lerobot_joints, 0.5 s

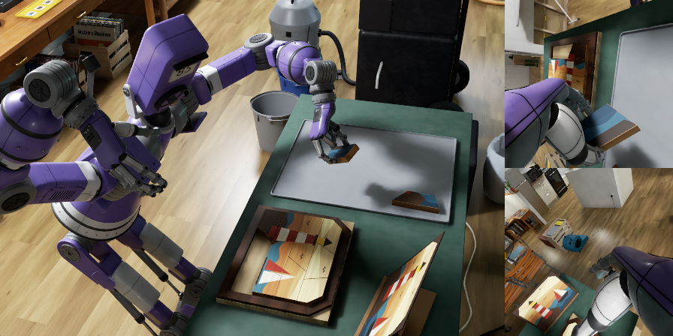R joints 70 123 17 88 117 -96 96, 326 -423 503, 62 53 -57, 40 -85 -35, 96, tips 15 -12 123, 21 106 124, 4 106 125, -13 107 122. L joints 136 60 -92 104 112 -63 -90, 550 180 144, 64 -3 -77, 41 86 31, 49, tips 14 -14 124, 23 -78 125, 6 -78 125, -10 -43 56. Torso joints 351. Base. Camera 793 -1246 1151, -26 76 -59, 95 30 -4
{"right_j1.pos": 70.1, "right_j2.pos": 122.7, "right_j3.pos": 16.7, "right_j4.pos": 88.3, "right_j5.pos": 117.3, "right_j6.pos": -96.1, "right_j7.pos": 96.3, "right_grip.pos": 100, "right_thumb_x.pos": 14.9, "right_thumb_y.pos": -12.0, "right_thumb_z.pos": 123.1, "right_index_x.pos": 21.1, "right_index_y.pos": 105.6, "right_index_z.pos": 124.2, "right_middle_x.pos": 3.9, "right_middle_y.pos": 106.3, "right_middle_z.pos": 125.3, "right_ring_x.pos": -12.6, "right_ring_y.pos": 106.7, "right_ring_z.pos": 121.6, "left_j1.pos": 136.4, "left_j2.pos": 59.8, "left_j3.pos": -92.3, "left_j4.pos": 103.9, "left_j5.pos": 112.4, "left_j6.pos": -63.3, "left_j7.pos": -89.9, "left_grip.pos": 51, "left_thumb_x.pos": 14.4, "left_thumb_y.pos": -14.3, "left_thumb_z.pos": 124.4, "left_index_x.pos": 23.4, "left_index_y.pos": -78.1, "left_index_z.pos": 125.1, "left_middle_x.pos": 6.0, "left_middle_y.pos": -78.4, "left_middle_z.pos": 125.1, "left_ring_x.pos": -9.9, "left_ring_y.pos": -42.8, "left_ring_z.pos": 55.7, "t1.pos": 351.3, "forward.pos": 0.0, "left.pos": 0.0, "turn_left.pos": 0.0}

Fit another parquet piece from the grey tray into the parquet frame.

{"right_j1.pos": 70.2, "right_j2.pos": 122.6, "right_j3.pos": 16.6, "right_j4.pos": 88.4, "right_j5.pos": 117.2, "right_j6.pos": -96.1, "right_j7.pos": 96.4, "right_grip.pos": 100, "right_thumb_x.pos": 14.9, "right_thumb_y.pos": -12.0, "right_thumb_z.pos": 123.1, "right_index_x.pos": 21.1, "right_index_y.pos": 105.6, "right_index_z.pos": 124.3, "right_middle_x.pos": 3.9, "right_middle_y.pos": 106.3, "right_middle_z.pos": 125.3, "right_ring_x.pos": -12.6, "right_ring_y.pos": 106.7, "right_ring_z.pos": 121.6, "left_j1.pos": 133.8, "left_j2.pos": 42.7, "left_j3.pos": -90.1, "left_j4.pos": 98.1, "left_j5.pos": 117.7, "left_j6.pos": -63.2, "left_j7.pos": -89.5, "left_grip.pos": 35, "left_thumb_x.pos": 15.2, "left_thumb_y.pos": -36.4, "left_thumb_z.pos": 120.5, "left_index_x.pos": 22.5, "left_index_y.pos": -66.5, "left_index_z.pos": 123.1, "left_middle_x.pos": 5.6, "left_middle_y.pos": -66.6, "left_middle_z.pos": 122.1, "left_ring_x.pos": -9.9, "left_ring_y.pos": -42.9, "left_ring_z.pos": 55.6, "t1.pos": 352.0, "forward.pos": 0.0, "left.pos": 0.0, "turn_left.pos": 0.0}
